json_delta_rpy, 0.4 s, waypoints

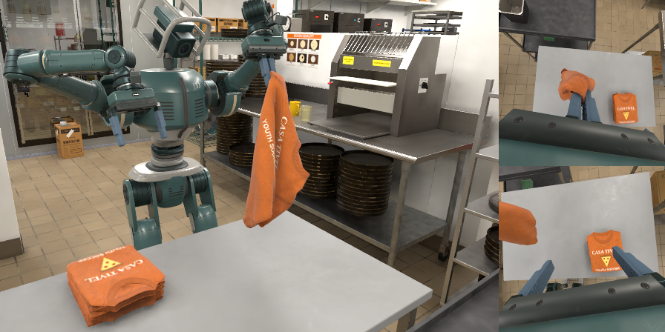R 469 -265 412, 42 8 -91, 18 -98 0, 110. L 579 54 550, 49 -7 -87, -13 -99 1, 5. Base. Camera 1443 -591 675, -79 53 -32, 55 83 2

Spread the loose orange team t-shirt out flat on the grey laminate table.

{"right": {"position": {"x": 1.2, "y": 4.4, "z": -2.5}, "rotation": {"roll": 1.0, "pitch": 0.1, "yaw": 0.0}}, "left": {"position": {"x": -0.1, "y": 0.0, "z": 0.4}, "rotation": {"roll": 0.0, "pitch": 0.0, "yaw": 0.1}, "grip": 0.00}, "base": {"forward": -0.1, "left": -0.1, "turn_left": 0.0}}
